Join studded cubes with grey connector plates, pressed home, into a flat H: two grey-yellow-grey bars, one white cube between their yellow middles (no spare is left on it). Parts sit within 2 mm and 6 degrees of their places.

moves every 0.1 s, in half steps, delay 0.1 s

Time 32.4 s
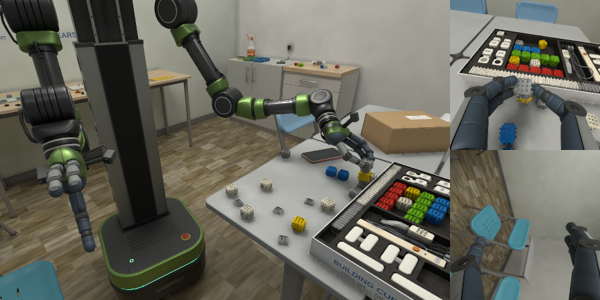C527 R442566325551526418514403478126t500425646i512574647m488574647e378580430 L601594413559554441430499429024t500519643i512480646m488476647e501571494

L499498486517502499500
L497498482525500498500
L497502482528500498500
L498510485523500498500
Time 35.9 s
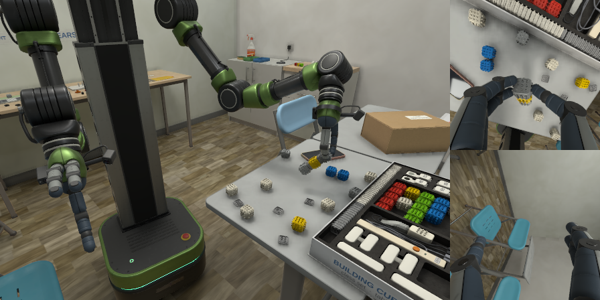C527 R442566325551526418514403478126t500425646i512574647m488574647e378580430 L569586412503600495454496412023t500518643i512479646m488476647e508560477

L442516505521484540500
L444518504521484540500
L442520505521484540500
L442520503520484538500
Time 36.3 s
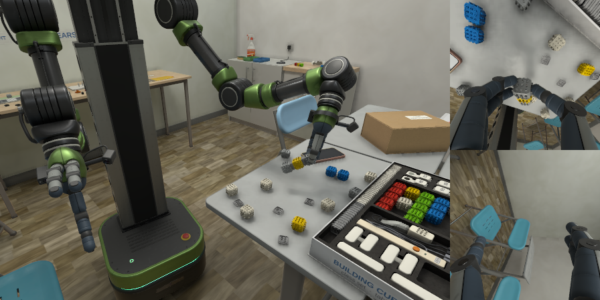C527 R442566325551526418514403478126t500425646i512574647m488574647e378580430 L559590412480598506463498407023t500518643i512479646m488476647e509558475

L442522505520484538500
L442524505521482540500
L442528505521482540500
L442528505520484538500
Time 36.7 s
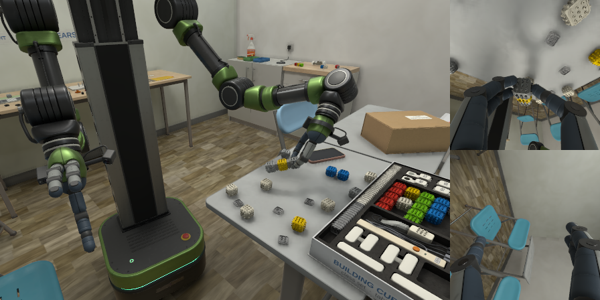C527 R442566325551526418514403478126t500425646i512574647m488574647e378580430 L549594413457589514472501404023t500518643i512479646m488476647e509557474

L449530506518486534500
L459528504515488529500
L473520503
L486510501503496508500
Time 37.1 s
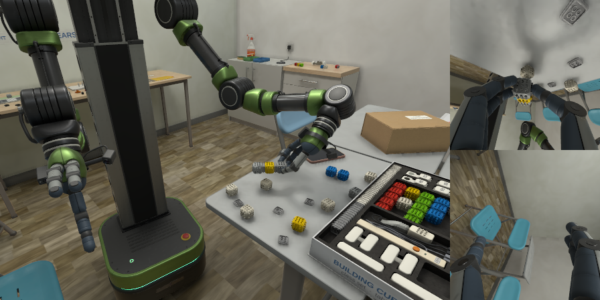C527 R442566325551526418514403478126t500425646i512574647m488574647e378580430 L542598413441579517479506402023t500518643i512479646m488476647e509557474

hold
hold
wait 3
L499514502502500504500
L500528503503500505500
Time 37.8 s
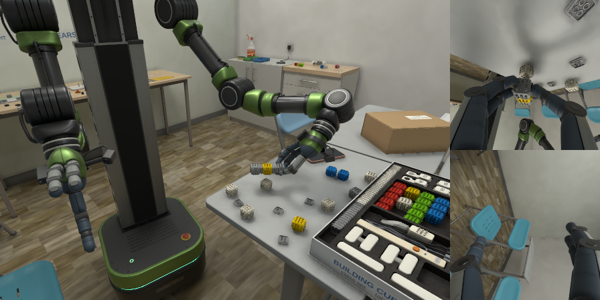C527 R442566325551526418514403478126t500425646i512574647m488574647e377580430 L541599413441579517479505402023t500518643i512479646m488476647e509557474

L500534503
L502526501500500503500
L499516502
L499508502
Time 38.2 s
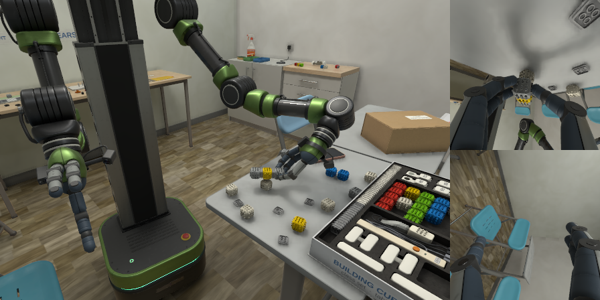C527 R442566325551526418514403478126t500425646i512574647m488574647e378580430 L541604414438576518479506402023t500518643i512479646m488476647e510555473

hold
hold
hold
Lt500480492i500518494m500521493
Lt500493497i500506498m500508498
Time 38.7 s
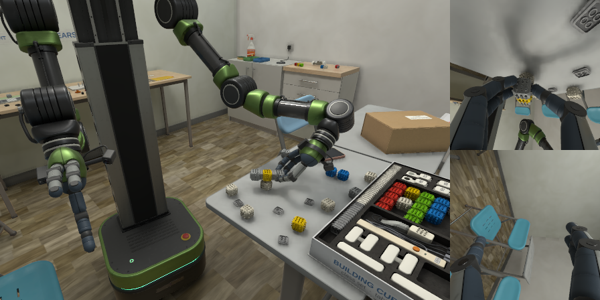C527 R442566325551526418514403478126t500425646i512574647m488574647e377580430 L541605414438576518479506402024t500518643i512479646m488475647e510555473

Lt500501500i500499500m500499500
Lt500502500i500498500m500498500
Lt500502500i500497500m500497500
Lt500503500i500496500m500496500
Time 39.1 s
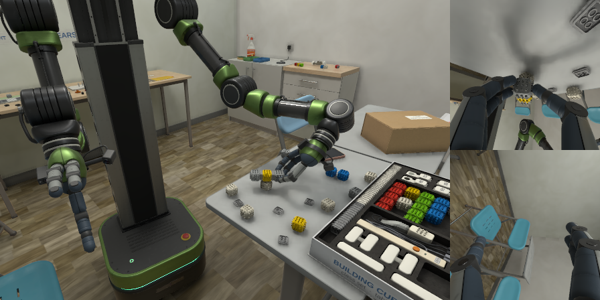C527 R442566325551526418514403478126t500425646i512574647m488574647e378580430 L541605414438576518479506402029t500521643i512477646m488473647e510555473

Lt500509501i500493500m500495499
Lt500509502m500497500
Lt500507502
Lt500504501i500498501
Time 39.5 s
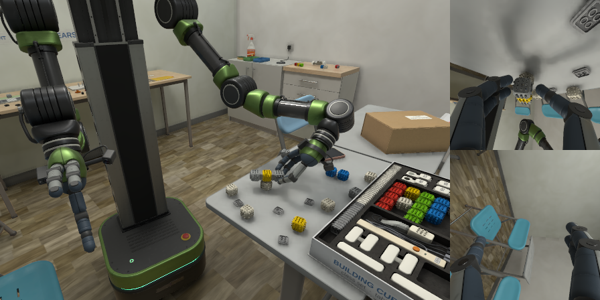C527 R442566325551526418514403478126t500425646i512574647m488574647e378580430 L541605414438576518479506402042t500529645i512471646m488469647e510555473

hold
hold
L508486499494504492500
L521474497489508482500
L534468495481514473500
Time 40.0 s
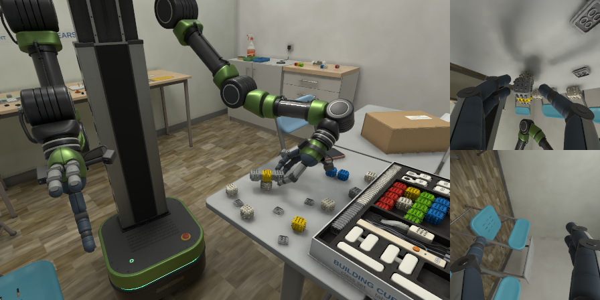C527 R442566325551526418514403478126t500425646i512574647m488574647e377580430 L542604413440578517478505403046t500532645i512469647m488469647e510556473

L541472493477516469500
L543480493474518466500
L545484491475518465500
L543488493475518465500
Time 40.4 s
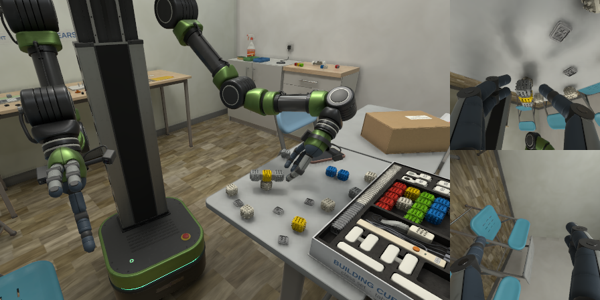C527 R442566325551526418514403478126t500425646i512574647m488574647e377580430 L549600412456589511470497405046t500532645i512469647m488469647e510557474

L543490493475518465500
L543492493475518465500
L546494493473518464500
L546494493473518464500
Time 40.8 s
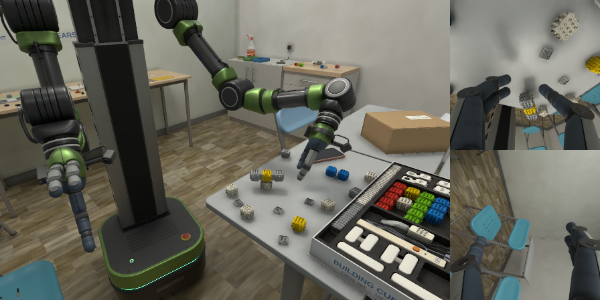C527 R442566325551526418514403478126t500425646i512574647m488574647e377580430 L558599410476597502459491409046t500532645i512469647m488469647e509559476

L546496493472518465500
L545498494474518466500
L545498494475518465500
L545500494475518465500
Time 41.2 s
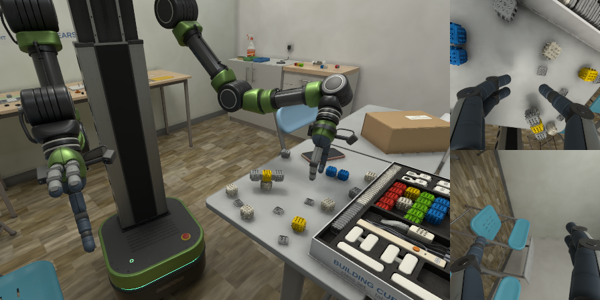C527 R442566325551526418514403478126t500425646i512574647m488574647e378580430 L566599409495599488447488416046t500532645i512469647m488469647e507561479

L546500493473518464500
L546500493473518464500
L546500493473518464500
L545502494475518465500
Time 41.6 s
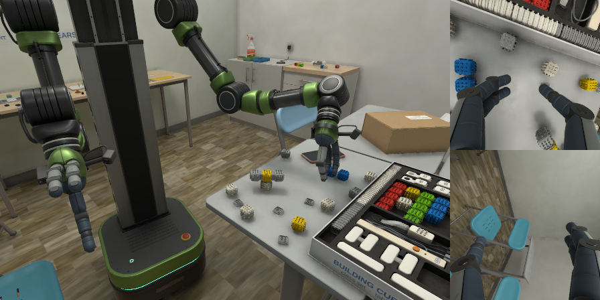C527 R442566325551526418514403478126t500425646i512574647m488574647e378580430 L575599407514595474436488424046t500532645i512469647m488469647e506563482

L545504494475518465500
L545506494475518465500
L546506493472518465500
L546508493472518465500
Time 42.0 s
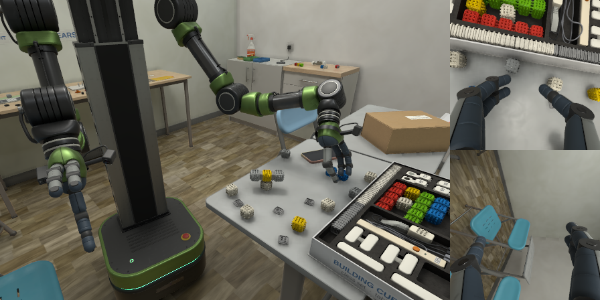C527 R442566325551526418514403478126t500425646i512574647m488574647e378580430 L583600406529586458427492432046t500532645i512469647m488469647e506565485

L545510494474518466500
L541512496477516469500
L532514496481514473500
L521510497
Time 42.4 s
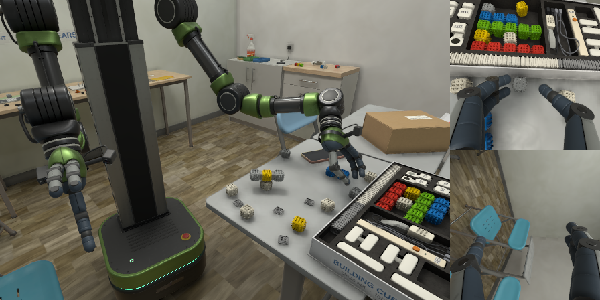C527 R442566325551526418514403478126t500425646i512574647m488574647e378580430 L591602404539573443419497441046t500532645i512469647m488469647e507565487

hold
hold
hold
hold
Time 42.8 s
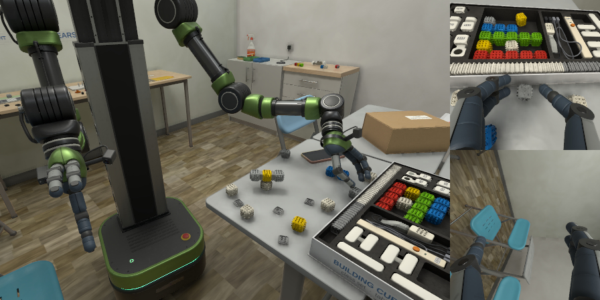C527 R442566325551526418514403478126t500425646i512574647m488574647e378580430 L593603404541569440418500443046t500532645i512469647m488469647e508565487

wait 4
L497496500
hold
hold
hold
L497524500498500499500
L496546499
L496558499
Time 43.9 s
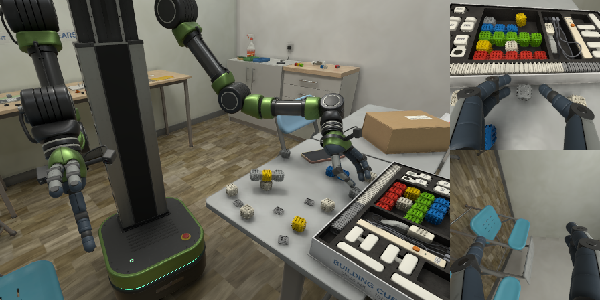C527 R442566325551526418514403478126t500425646i512574647m488574647e378580430 L593604404541568440418500443046t500532645i512469647m488469647e507565487

L497546500
L499526502
hold
hold
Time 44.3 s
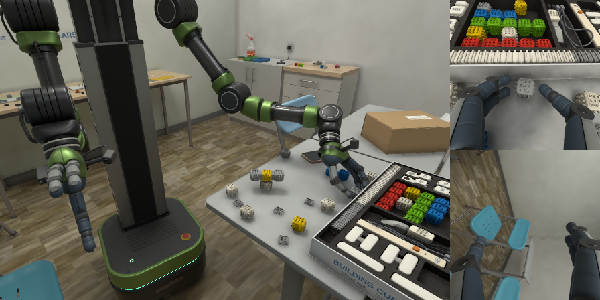C527 R442566325551526418514403478126t500425646i512574647m488574647e378580430 L593612404541568440418500443046t500532645i512469647m488469647e508565487

L497498500
hold
hold
Lt500492501i500509500m500509500
Lt500489501i500513500m500513500
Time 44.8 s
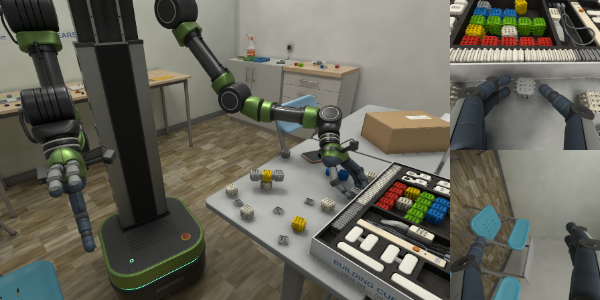C527 R442566325551526418514403478126t500425646i512574647m488574647e378580430 L593612404542568440418500443043t500530645i512471647m488470647e508565487

Lt500488500i500513499m500513499
Lt500495499i500505499m500505499
Lt500484493i500511495m500512495
Lt500473487i500520492m500521491
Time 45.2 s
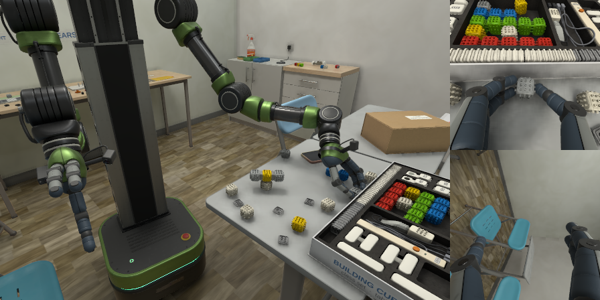C527 R442566325551526418514403478126t500425646i512574647m488574647e378580430 L593612404542568440418500443027t500523646i512479646m488478647e508565487

Lt500470484i500523490m500526489
Lt500471485i500524490m500528488
Lt500472486
hold
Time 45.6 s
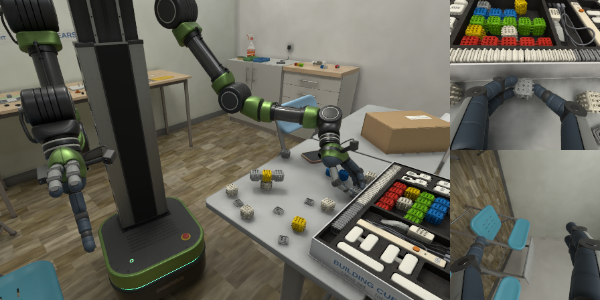C527 R442566325551526418514403478126t500425646i512574647m488574647e378580430 L593612404542568440418500443024t500520644i512480646m488477647e508565487

hold
L497492503
L494482500
L483462496500498500500
L464446490502496501500
L435444480502492504500
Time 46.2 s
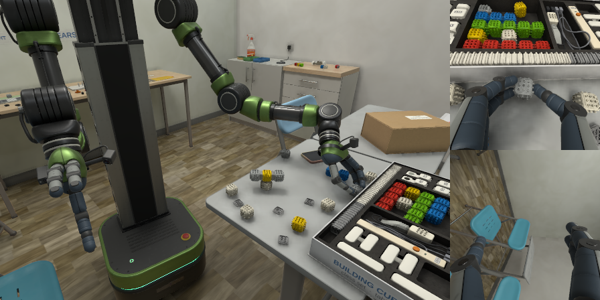C527 R442566325551526418514403478126t500425646i512574647m488574647e378580430 L591608403542568440418500443024t500520644i512480646m488477647e505566488

L410452472503488505500
L391468466503486505500
L384482465503484505500
L380494464502486507500
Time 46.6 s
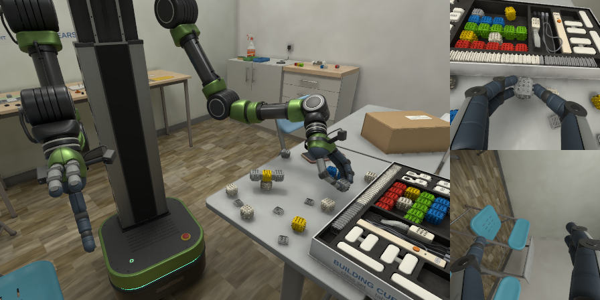C527 R442566325551526418514403478126t500425646i512574647m488574647e378580430 L575602398544571445423499437024t500520644i512480646m488477647e493573488

L381502463502486507500
L383510464502486507500
L387516465503486505500
L400520471503488505500
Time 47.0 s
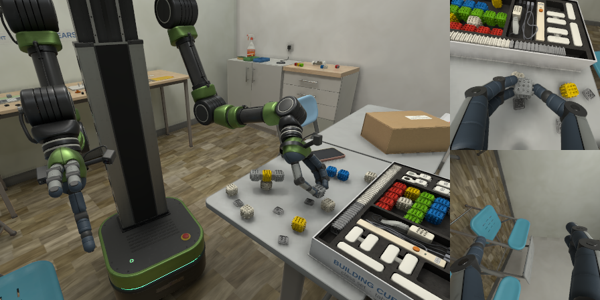C527 R442566325551526418514403478126t500425646i512574647m488574647e378580430 L556603391545574450428497430024t500520644i512480646m488477647e481578490

L420522476502490504500
L451516486
L474510493
L493502499
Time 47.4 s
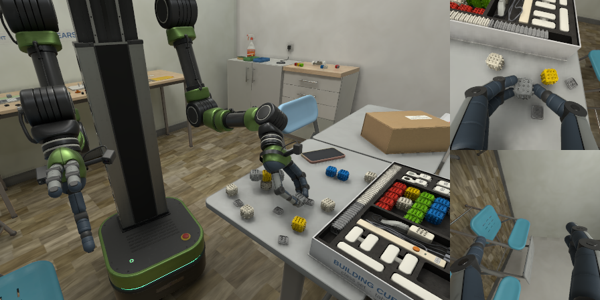C527 R442566325551526418514403478126t500425646i512574647m488574647e378580430 L546606388546575453432496427024t500520644i512480646m488477647e476580491

hold
hold
Lt500473488m500529488
hold
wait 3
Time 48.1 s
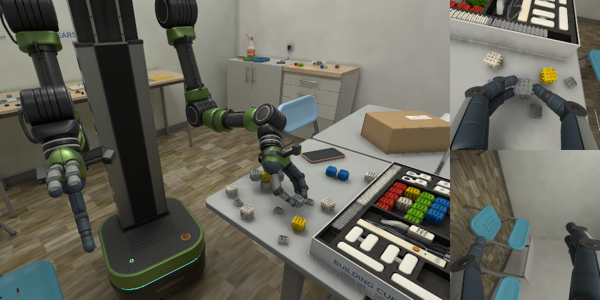C527 R442566325551526418514403478126t500425646i512574647m488574647e378580430 L546606388546575452432496427025t500520644i512480646m488478647e476580491

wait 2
L475502505500498500500
L452502506
L432504507
L435502507
L455510506
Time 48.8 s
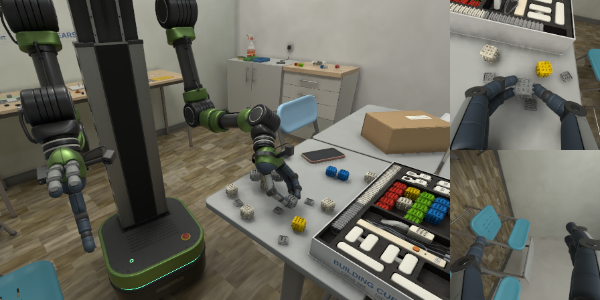C527 R442566325551526418514403478126t500425646i512574647m488574647e378580430 L538607388547575453432496427025t500520644i512480646m488478647e471582495

L478514504
L493516502
L499512502
L500504503
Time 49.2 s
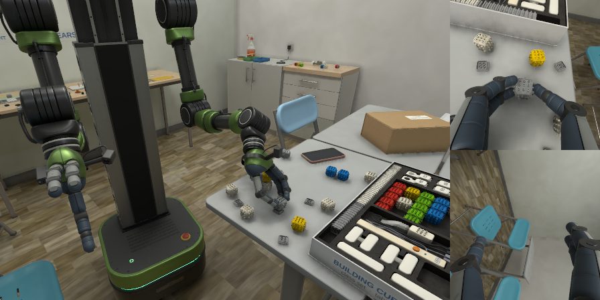C527 R442566325551526418514403478126t500425646i512574647m488574647e378580430 L534609389547575453432496427025t500520644i512480646m488478647e469583496

L503500505
L506498502
L506500500500500497500
L503500497499500492500
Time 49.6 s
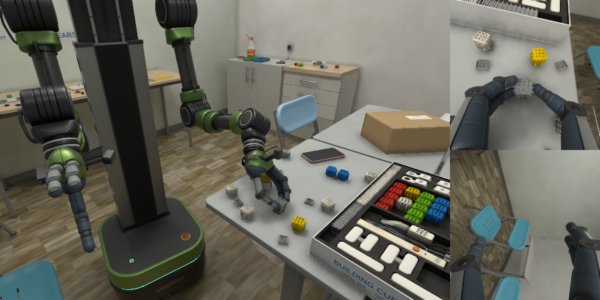C527 R442566325551526418514403478126t500425646i512574647m488574647e378580430 L535610389547575453432496427025t500520644i512480646m488478647e469582496

L498502499499498483500
L493504502501500474500
L490508502499500470500
L492516501500500476500
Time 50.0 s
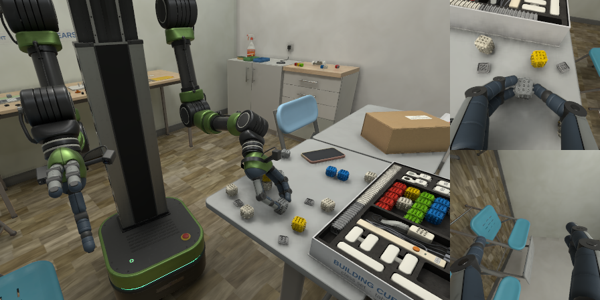C527 R442566325551526418514403478126t500425646i512574647m488574647e378580430 L535610389554570453432503426025t500520644i512480646m488478647e467583498

L496524502
L499524502t500473488m500529487
hold
hold
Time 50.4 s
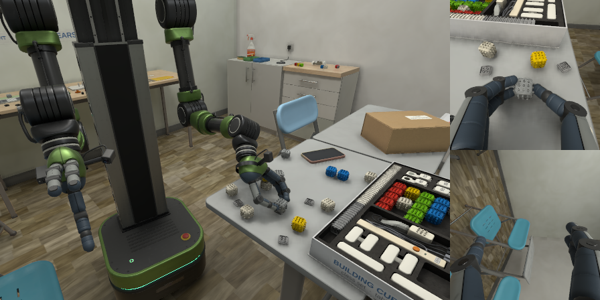C527 R442566326551526418513403478126t500425646i512574647m488574647e378580430 L534611389560564453433508426024t500520644i512480646m488478647e465583500

hold
hold
hold
L499500502
L499484502502500504500
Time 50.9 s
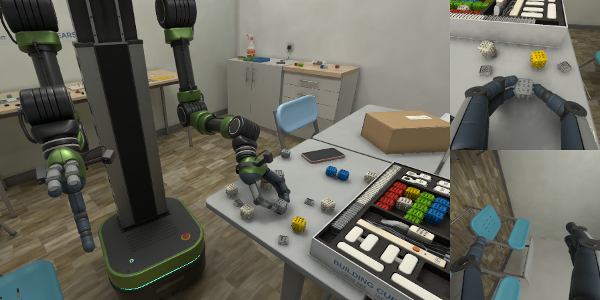C527 R442566325551526418514403478126t500425646i512574647m488574647e378580430 L534611389560564453433508426024t500520644i512480646m488478646e465584499

L500470497501494508500
L505458491499486513500
L508452485500476518500
L510450482499472523500
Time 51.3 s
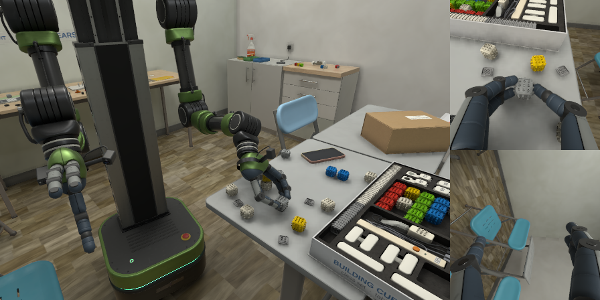C527 R442566325551526418514403478126t500425646i512574647m488574647e378580430 L535606387559568457437504422024t500521644i512480646m488478646e467583497

L511452481497474521500
L509460484498478517500
L505474491499486510500
hold
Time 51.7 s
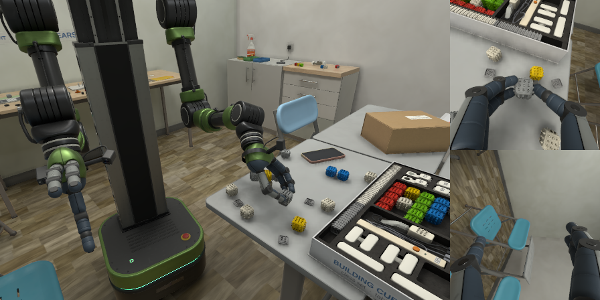C527 R442566325551526418514403478126t500425646i512574647m488574647e378580430 L537600385557574464448497414024t500521644i512480646m488478646e470581491

hold
hold
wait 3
L515500473499500502500
L532502448
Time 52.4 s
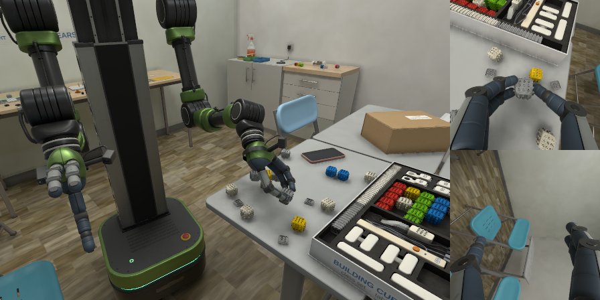C527 R442566325551526418514403478126t500425646i512574647m488574647e378580430 L537599385557574464449497414024t500521644i512480646m488478646e470581490

L543502429497500500500
L542504433
L528508456497502500500
L513512479
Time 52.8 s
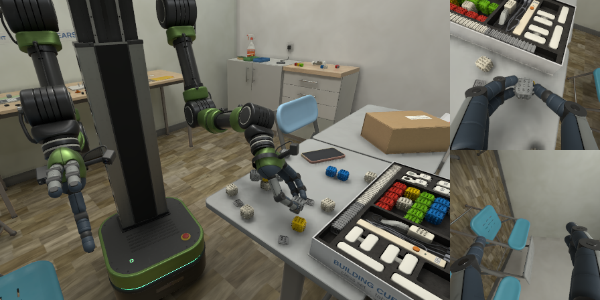C527 R442566325551526418514403478126t500425646i512574647m488574647e378580430 L544600374556574464449496414024t500521644i512480646m488478646e477576481

L501514496
L499510502498500499500
L497506500
L495502496
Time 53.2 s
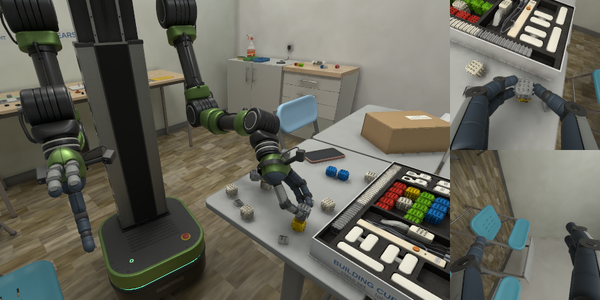C527 R442566325551526418514403478126t500425646i512574647m488574647e378580430 L545602372556574463449495414024t500521644i512480646m488478646e477576480

L494500498
L492500501
L492500503501500493500
L490502502503500484500t500473488i500524490m500529486
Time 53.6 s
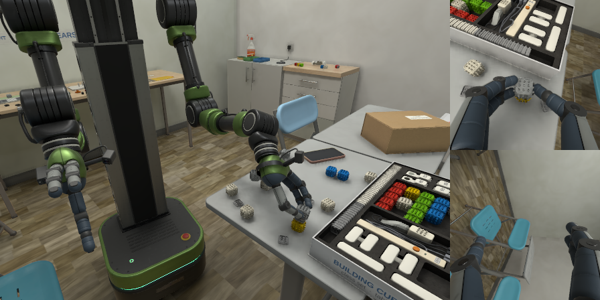C527 R442566325551526418514403478126t500425646i512574647m488574647e378580430 L544602372556574463449495414024t500521644i512480646m488478646e476576481

L489504501505500476500
L487508499507500471500
L490516499506500478500
L494524500503500487500
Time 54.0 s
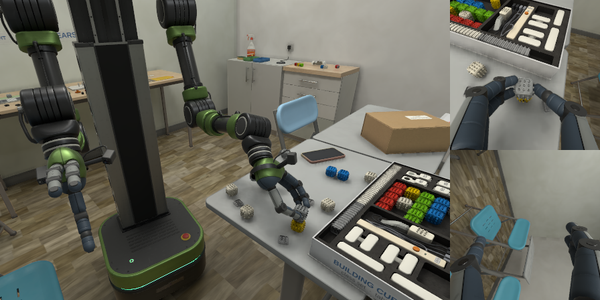C527 R442566325551526418514403478126t500425646i512574647m488574647e378580430 L542603372566567465449505414024t500521644i512480646m488478646e473578482

L499524502
R500500500
hold
hold
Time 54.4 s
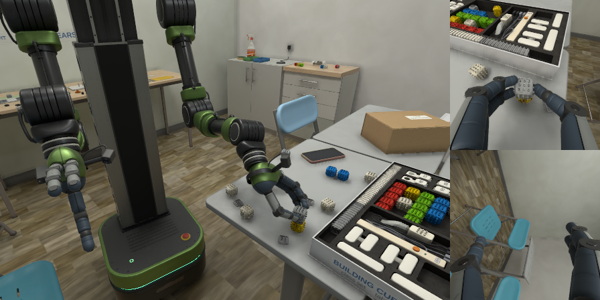C527 R442566325551526418514403478126t500425646i512574647m488574647e378580430 L542604371569564465449507414024t500521644i512480646m488478646e473578482

L500502503
L503486505502500504500
L524470521501502508500
L552456540497504513500
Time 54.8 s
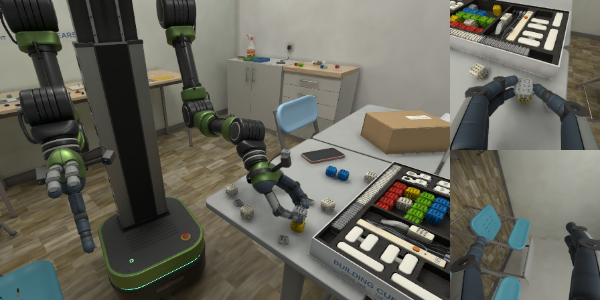C527 R442567325551526418514403478126t500425646i512574647m488574647e378580430 L543603372567565465449507414024t500521644i512480646m488478646e473578482

L579444558494504519500
L593442570493506523500
L591448566494506522500
L576458556496506517500
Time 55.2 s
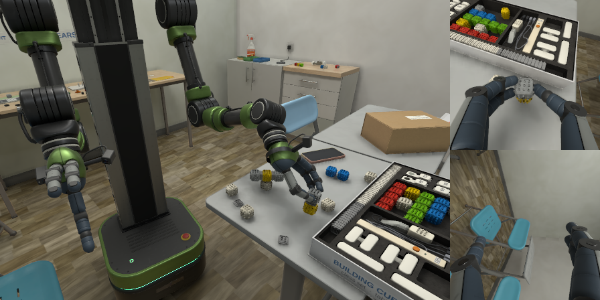C527 R442566325551526418514403478126t500425646i512574647m488574647e377580430 L556594382558571461446498416024t500521644i512480646m488478646e480577484

L548472536
hold
L505494507500500503500
hold
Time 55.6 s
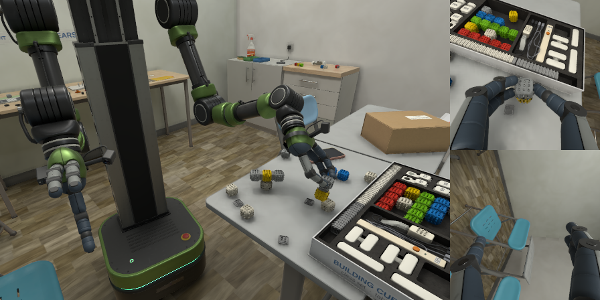C527 R442566325551526418514403478126t500425646i512574647m488574647e377580430 L562591387554573459445495417024t500521644i512480646m488478646e484575484

hold
hold
hold
L493514526500498497500
L486530549
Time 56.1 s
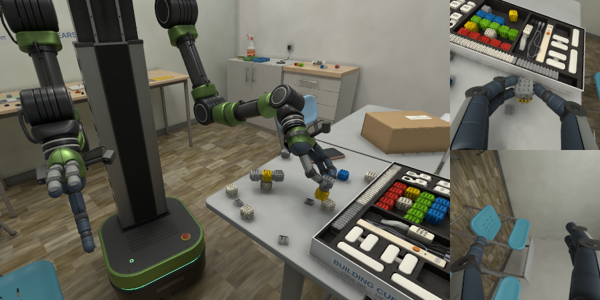C527 R442566325551526418514403478126t500425646i512574647m488574647e378580430 L562591387554574459445494417024t500521644i512480646m488478646e484576484

L483544568
L483542565498498499500
L487538545
L493530523
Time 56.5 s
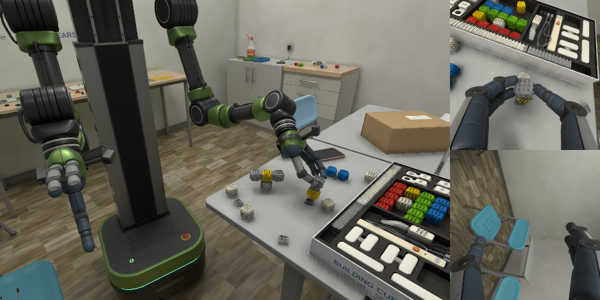C527 R442566325551526418514403478126t500425646i512574647m488574647e378580430 L560598397555573460446495416024t500521644i512480646m488478646e478580493

L496520507
L500512503
L502504504
L503500505
